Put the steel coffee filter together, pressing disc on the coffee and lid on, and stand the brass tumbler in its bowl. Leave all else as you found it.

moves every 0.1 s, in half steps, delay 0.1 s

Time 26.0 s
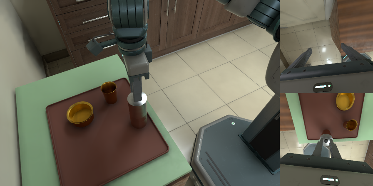C551 R495612342500600500475500597027e505540427 L538620152500600500459500591128e615563186

R438472566500500500540
R424496580500500500540
R418518586500500500516e511530550
R420542582
R430562574
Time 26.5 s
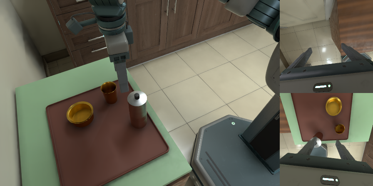C551 R481610356501600500475501597083e507544438 L537620152500600500459500591128e615563186

R442572562
R453570549
R465560537
R477544525
R486528516
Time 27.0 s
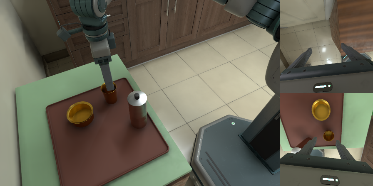C551 R469623366501600500475500597083e507553443 L537620152500600500459500591128e615563186

hold
R498504504
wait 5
R502498500
hold
hold
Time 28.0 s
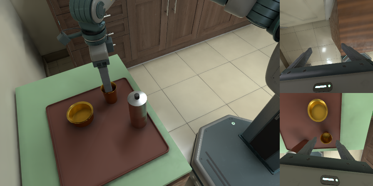C551 R468626368500600500475500597083e507554444 L537620152500600500459500591128e615563186

R502518500
R502540498e494512494
R502556500e492516492
R502560500
R502554500
R502542500
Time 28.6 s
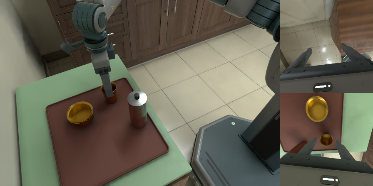C551 R468634367500600500475500597083e507556443 L537620152500600500459500591128e615563186

R502526500
hold
hold
R500498502500500502464
hold
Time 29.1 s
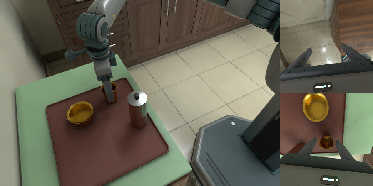C551 R468640367500600500475500597083e506559443 L537620152500600500459500591128e615563186

hold
hold
R502494500
R502478500
R500456498
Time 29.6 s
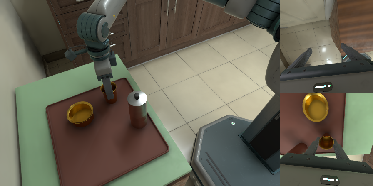C551 R468640367500600500475500597058e506559443 L537620152500600500459500591128e615563186

R488428492
R475410479
R453414459
R434430442e470466413
R418456430e465476395
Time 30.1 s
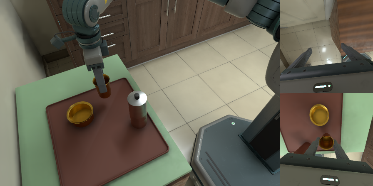C551 R463625363500600500475500597058e505554439 L538619152500600500459500591128e615563186

R412476428
R418488434
R432494442
R449494459
R465496471
